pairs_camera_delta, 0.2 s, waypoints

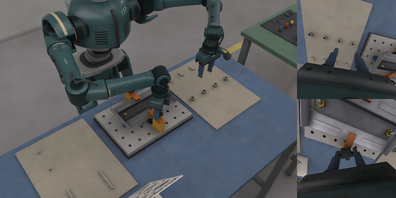R 41 59 1324, -2 69 72, 31 -68 66, 39. L 256 -122 1442, -3 69 72, -78 43 -45, 50. Base. Camera 1971, 3 -69 -72

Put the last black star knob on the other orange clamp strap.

R: position x=+0 y=+0 z=+0 rotation rx=-0.7 ry=+18.7 rz=+19.5 grip=-10 | L: position x=+0 y=+0 z=+0 | base forward=+0 left=+0 turn_left=+0.0
